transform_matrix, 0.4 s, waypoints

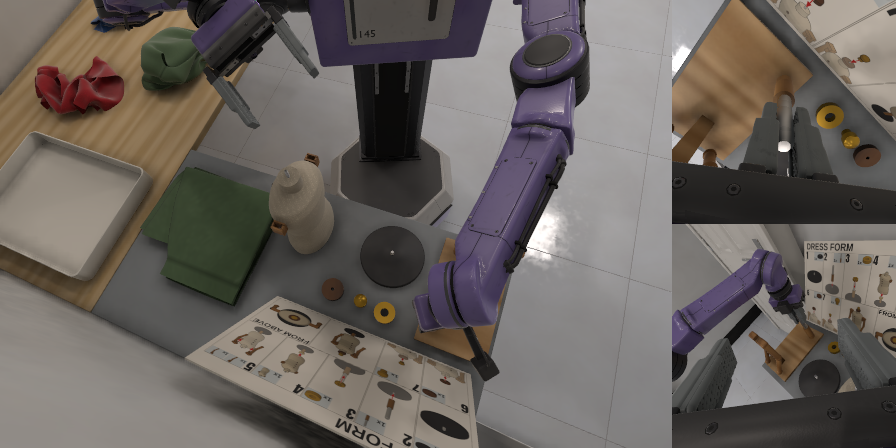R 416 -170 1183, 73 58 -36, 49 -81 -32, 94. L 661 59 893, 0 0 -100, 22 -98 0, 15. Base. Camera 757 -38 1559, -38 -12 -92, -3 99 -12
right matrix: 0.476 0.492 0.730 0.416 -0.055 -0.811 0.582 -0.170 0.878 -0.317 -0.359 1.183; gripper: 0.094
left matrix: 0.976 0.218 0.001 0.661 0.218 -0.976 0.004 0.059 0.001 -0.004 -1.000 0.893; gripper: 0.015
base: 0.000 0.000 0.000

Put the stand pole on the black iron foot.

right matrix: 0.475 0.492 0.730 0.415 -0.054 -0.811 0.582 -0.170 0.878 -0.316 -0.358 1.183
left matrix: 0.889 0.459 -0.003 0.616 0.459 -0.889 -0.001 0.038 -0.003 -0.001 -1.000 0.941; gripper: 0.000
